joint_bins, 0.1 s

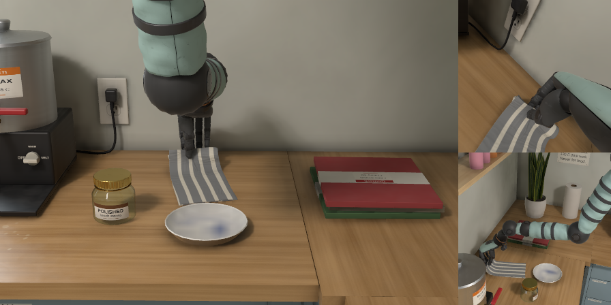R joints 8 13 74 -19 -51 -1, 547 4 42, -1 0 -100, 98 21 -1, 0, tips 15 37 125, 21 53 126, 5 51 126, -11 49 122, -28 48 109. Torso joints 555. Camera -730 -96 505, 94 1 -34, 1 -100 0

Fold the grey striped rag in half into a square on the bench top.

131 122 143 120 119 134 0 128 128 128 128 128 128 128 128 128 128 125 127 128 128 128 128
